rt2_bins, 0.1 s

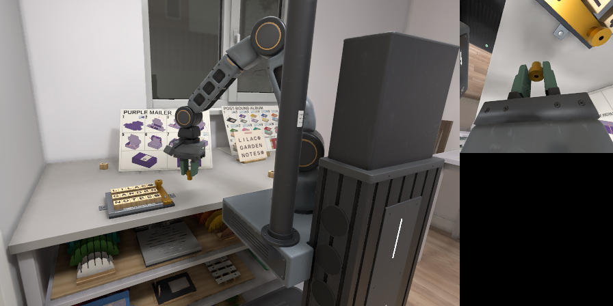R 332 246 831, 0 0 -100, 72 69 0, 25. Base. Camera -454 525 1119, 85 -47 -26, -48 -88 3

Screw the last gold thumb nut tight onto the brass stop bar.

0 126 135 128 128 128 156 210 128 128 128
